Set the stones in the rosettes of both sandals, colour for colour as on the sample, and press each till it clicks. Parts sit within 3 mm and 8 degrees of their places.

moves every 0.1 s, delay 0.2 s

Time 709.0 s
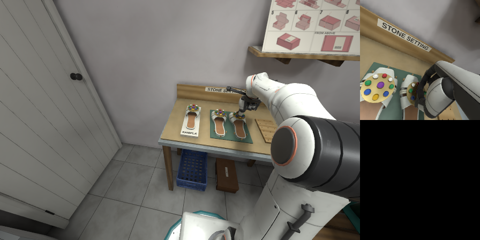C539 R596615405500600501553499585000t524559653i528573655m509564589r485561579l469559572e552536276

hold
hold
hold
R496497500
R491495501
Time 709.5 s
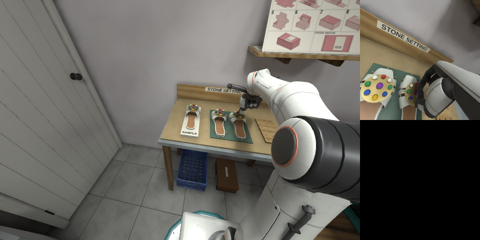C539 R596612404500600500553500585000t523558654i528573656m509564589r485561579l469559572e552536275

R486494503t502509495i501492495m500501498r500501498l500501499
R481496504t502504498i500497498m500501496r500501497l500501497
R474498505t501500499i499500500m500501498r500501498l500501499
R469499506i499501500m500499503r500499502l501499502
R471500506t501500499m500498507r500498505l501498505
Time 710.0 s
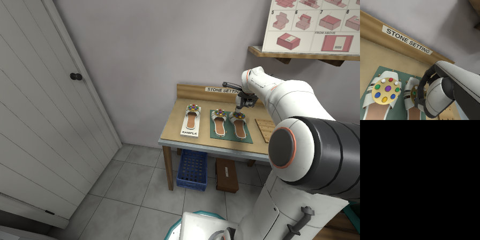C539 R588610406500600500553500585000t524558654i528574656m509565586r486562577l468560570e551536275

R476500505m500498507r501498506l501498505
R484501503m500499506r500498505l501499504
R489501502r500499503l501499503
R493502501
R495502500m500500501r500500501
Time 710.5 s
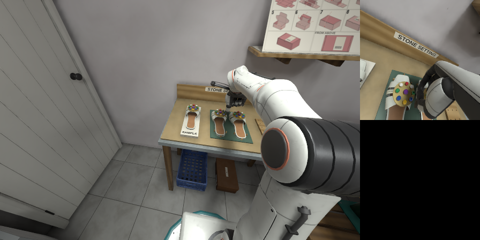C539 R576610409501600500553500585000t524556654i527575656m509562595r486559584l469558576e548536276

hold
Ri500499500
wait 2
Rt501502500
hold
Rm500500501
Ri500498499
hold
